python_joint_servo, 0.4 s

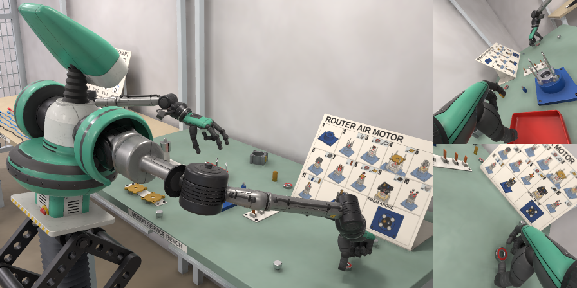R joints 12 88 -18 58 129 -57 -64, 429 -660 14, -1 0 -100, 95 32 -1, 26, tips 16 18 107, 16 75 108, 7 44 74, -10 40 66, -21 39 60. L joints 83 44 -76 106 86 -39 -8, 521 -17 122, 16 -30 -94, -40 85 -34, 52, tips 12 -1 124, 21 -93 125, 6 -44 66, -12 -107 121, -28 -104 102. Torso joints 228. Base. Camera -524 -1233 722, 62 70 -34, 75 -66 1
right.servo_j([0.218, 1.538, -0.309, 1.019, 2.244, -1.002, -1.115])
right.gripper.move(0.026)
right.move_thumb(0.016, 0.018, 0.107)
right.move_index(0.016, 0.075, 0.108)
right.move_middle(0.007, 0.044, 0.074)
right.move_ring(-0.010, 0.040, 0.066)
right.move_little(-0.021, 0.039, 0.060)
left.servo_j([1.452, 0.777, -1.332, 1.854, 1.505, -0.685, -0.134])
left.gripper.move(0.052)
left.move_thumb(0.012, -0.001, 0.124)
left.move_index(0.021, -0.093, 0.125)
left.move_middle(0.006, -0.044, 0.066)
left.move_ring(-0.012, -0.107, 0.121)
left.move_little(-0.028, -0.104, 0.102)
torso.move(0.228)
base.move(0.000, 0.000, 0.000)

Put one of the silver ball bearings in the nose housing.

right.servo_j([0.235, 1.494, -0.307, 1.000, 2.203, -1.000, -1.123])
right.move_thumb(0.016, 0.017, 0.107)
right.move_index(0.016, 0.075, 0.107)
right.move_middle(0.007, 0.044, 0.073)
left.move_thumb(0.012, -0.002, 0.123)
left.move_middle(0.006, -0.044, 0.067)
left.move_little(-0.028, -0.105, 0.103)
